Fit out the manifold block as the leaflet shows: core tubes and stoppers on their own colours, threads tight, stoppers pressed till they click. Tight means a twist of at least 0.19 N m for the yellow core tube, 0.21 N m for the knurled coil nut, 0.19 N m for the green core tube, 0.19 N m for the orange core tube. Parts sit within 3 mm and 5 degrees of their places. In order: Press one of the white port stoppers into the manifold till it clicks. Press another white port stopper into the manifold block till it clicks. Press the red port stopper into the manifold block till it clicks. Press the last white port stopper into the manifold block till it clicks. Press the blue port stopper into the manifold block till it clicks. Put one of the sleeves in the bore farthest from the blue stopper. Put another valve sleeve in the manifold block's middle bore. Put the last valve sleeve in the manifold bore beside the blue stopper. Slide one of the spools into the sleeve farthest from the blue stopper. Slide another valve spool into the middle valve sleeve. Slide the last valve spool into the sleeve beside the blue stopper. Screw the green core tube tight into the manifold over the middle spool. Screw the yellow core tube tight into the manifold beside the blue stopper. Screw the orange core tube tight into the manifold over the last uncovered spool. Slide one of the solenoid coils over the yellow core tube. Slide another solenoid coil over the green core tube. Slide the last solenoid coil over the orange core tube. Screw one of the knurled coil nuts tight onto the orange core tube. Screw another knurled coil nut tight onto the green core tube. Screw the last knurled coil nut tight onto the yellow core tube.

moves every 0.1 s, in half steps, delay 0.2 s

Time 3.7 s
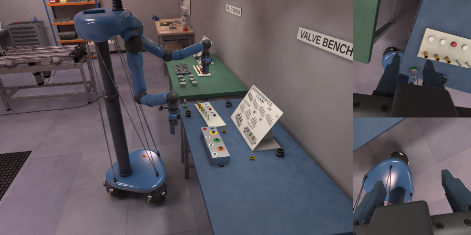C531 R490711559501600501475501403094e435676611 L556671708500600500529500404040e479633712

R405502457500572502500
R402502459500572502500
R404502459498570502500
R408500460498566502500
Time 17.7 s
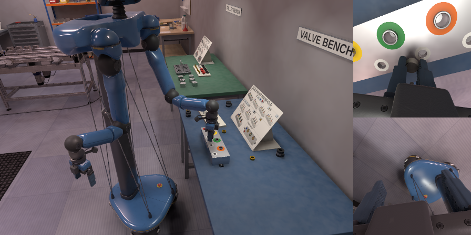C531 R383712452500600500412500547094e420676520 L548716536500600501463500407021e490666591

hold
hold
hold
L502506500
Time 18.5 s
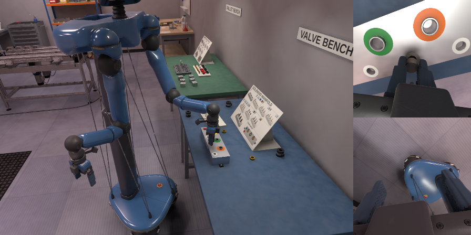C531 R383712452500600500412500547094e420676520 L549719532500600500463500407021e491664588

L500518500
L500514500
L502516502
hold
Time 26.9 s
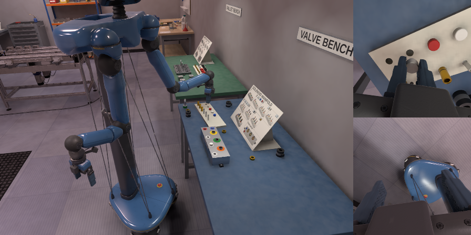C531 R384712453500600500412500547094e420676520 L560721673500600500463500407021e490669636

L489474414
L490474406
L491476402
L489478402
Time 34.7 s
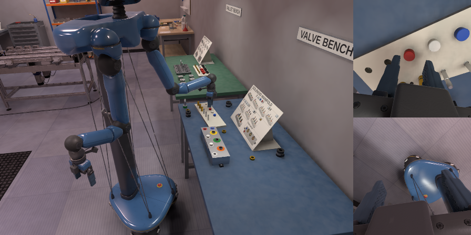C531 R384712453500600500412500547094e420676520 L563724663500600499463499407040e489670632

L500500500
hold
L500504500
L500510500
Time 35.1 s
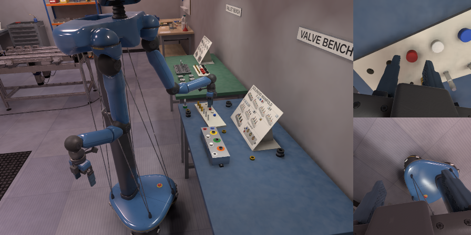C531 R383712452500600500412500547094e420676520 L563725663500600500463500407040e489670632

L500520498
L500532498
L500532500
L500522500
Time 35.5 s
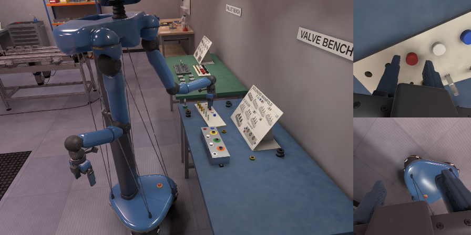C531 R383712453500600500412500547094e420676520 L563728663500600500463500407040e489670632

L500512500
hold
hold
hold
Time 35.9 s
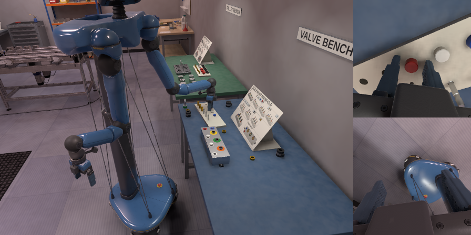C531 R383712453500600500412500547094e420676520 L563733663500600500463500407040e490670632

hold
L500500500500500500460
hold
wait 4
L500496500
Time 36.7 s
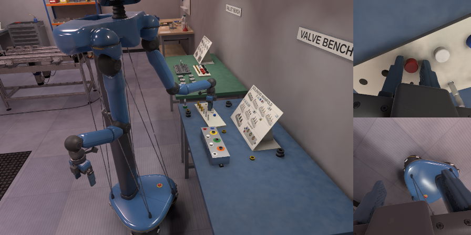C531 R383712453500600500412500547094e420676520 L563733663500600500463500407023e489670632

L500482500
L500466500
L498456500
L500454500
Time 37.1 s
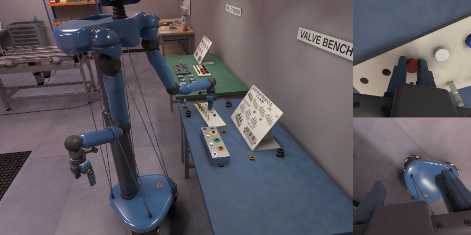C531 R384712453500600500412500547094e420676520 L563731663500600500463500407021e489670632

L500472500
hold
L500500500
hold
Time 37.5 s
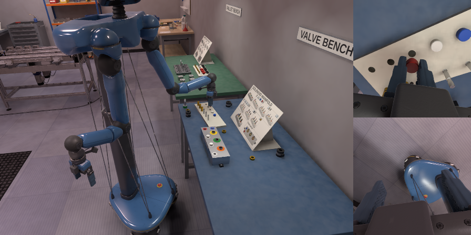C531 R383712452500600500412500547094e420676520 L563723663500600500463500407021e490670632

L500498498
L498488488
L493478473
L488472452
L485470431
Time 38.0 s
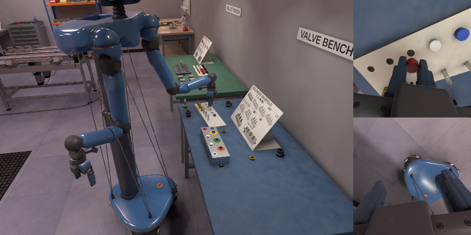C531 R384712453500600500412500547094e420676520 L563722662500600500463500407021e489670632

L481468417
L478470408
L478476404
L478484404
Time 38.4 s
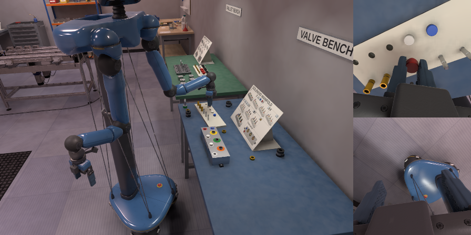C531 R383712453500600500412500547094e420676520 L560715648500600500463501407021e484672626

L478492404
L480498405
L480502405
L478506404
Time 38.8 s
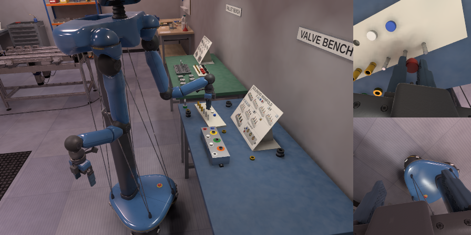C531 R383712452500600500412500547094e420676520 L555711627500600501463501407021e478674620

L478510404
L480512407
L478514404
L480514407
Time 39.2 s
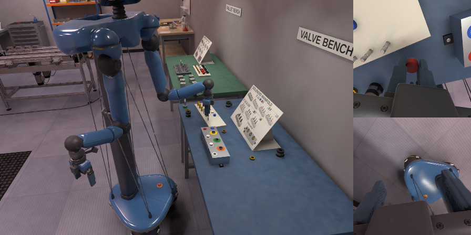C531 R383712452500600500412500547094e420676520 L550712606500600501463501407021e474675617

L481514413
L484512423
L489512444
L492510465
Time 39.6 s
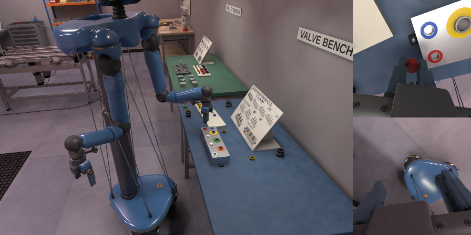C531 R383712453500600500412500547094e420676520 L545715586500600501463501407021e473675613

L496504483
hold
hold
L502504500
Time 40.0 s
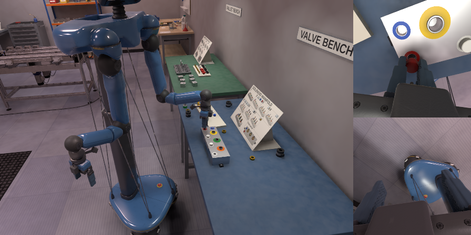C531 R383712452500600500412500547094e420676520 L543717577500600500463500407021e473675612

L502508500
L502512500
L500516502
L500520502
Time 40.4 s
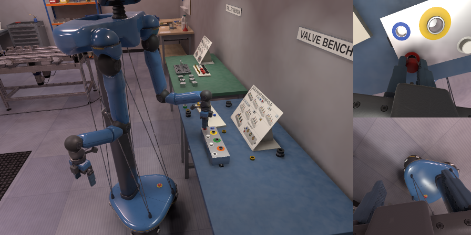C531 R383712453500600500412500547094e420676520 L544718577500600500463500407021e473674612

L500520500
L500516500
L500514500
L500516500
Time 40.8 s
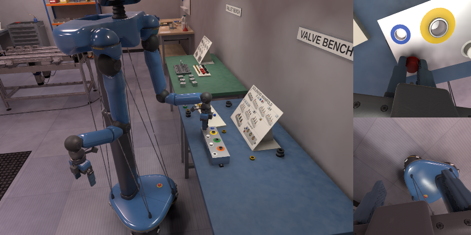C531 R383712453500600500412500547094e420676520 L544722577500600500463500407021e473675612

L500514500
L500508500
L500502500
L500500500
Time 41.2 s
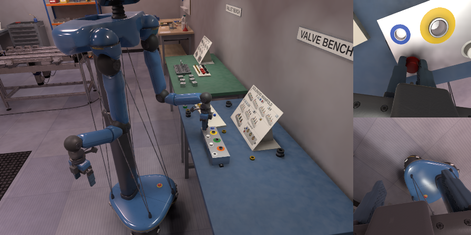C531 R383712453500600500412500547094e420676520 L544722577501600500463500407021e473675612

hold
hold
L500500500500500500519
hold
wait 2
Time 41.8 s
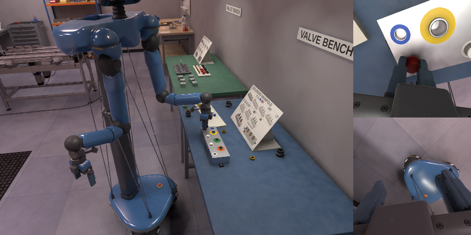C531 R383712453500600500412500547094e420676520 L544722577500600500463500407021e473675612

hold
hold
L500488500
L500470500
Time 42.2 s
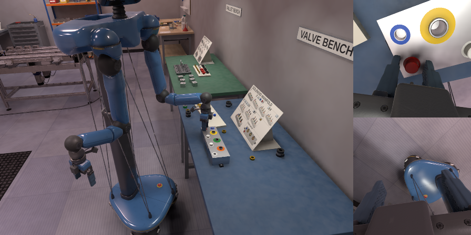C531 R383712452500600500412500547094e420676520 L544722577500600500463500407040e473675612

L501462506
L506464519
L511472538
L517480559
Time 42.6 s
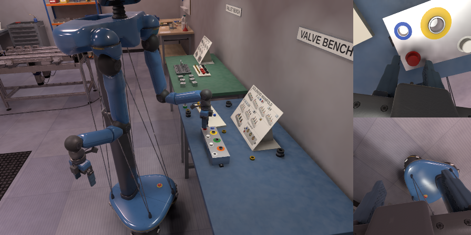C531 R383712452500600500412500547094e420676520 L544716578500600500463500407040e473674612

L522486576
L527492586
L526496592
L526500592
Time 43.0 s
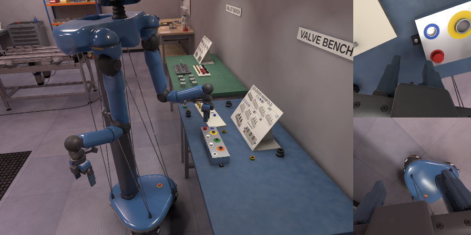C531 R383712452500600500412500547094e420676520 L548711592500600499463500407040e474674614

L528504592
L528508592
L528512592502500500500
L528516592
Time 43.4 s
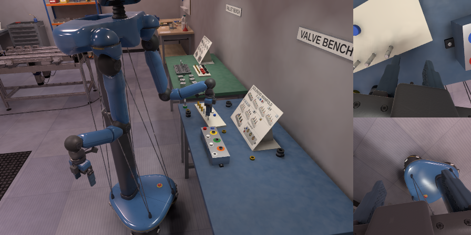C531 R383712453500600500412500547094e420676520 L554712612500600499463499407040e477674617

L526522594
L528526594
L527530588
L524532580
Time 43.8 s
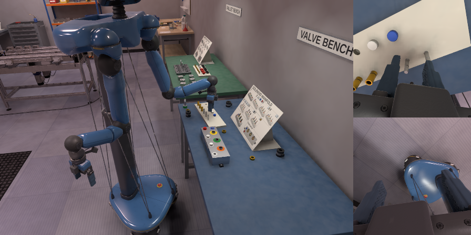C531 R383712452500600500412500547094e420676520 L560716633500600499463499407040e482673622

L520532565
L514528544
L507518523
L501508508
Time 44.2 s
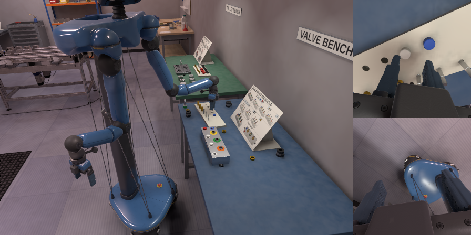C531 R384712453500600500412500547094e420676520 L565723649500600500463499407040e488671627

hold
hold
hold
L500508500
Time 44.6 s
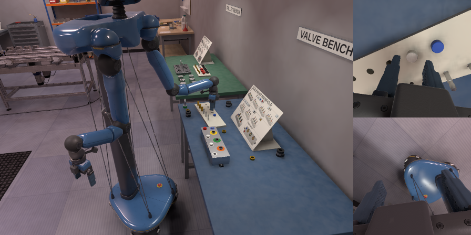C531 R383712452500600500412500547094e420676520 L566725651500600500463500407040e490670628

L500516500
L500526500
L500532500
L500528500
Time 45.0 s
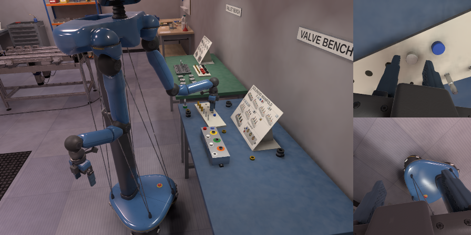C531 R383712453500600500412500547094e420676520 L566727651500600500463500407040e489670628

L500518500
hold
hold
hold
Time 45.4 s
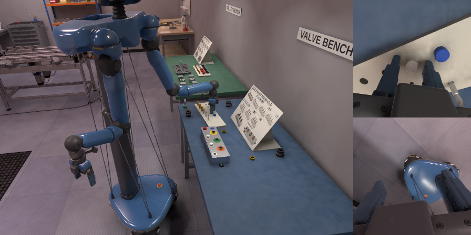C531 R383712453500600500412500547094e420676520 L566733651500600500463500407040e489670628

L500500500500500500460
hold
hold
hold
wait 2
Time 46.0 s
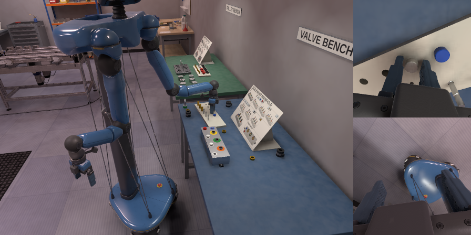C531 R383712453500600500412500547094e420676520 L566733651500600500463500407023e490670628

L500490500
L500474500
L500460500
L498454500
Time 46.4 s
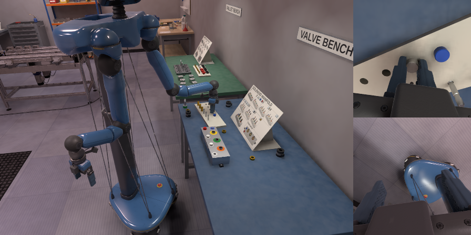C531 R383712453500600500412500547094e420676520 L566732651500600500463500407021e490670628

L500462500
L500482500
hold
hold
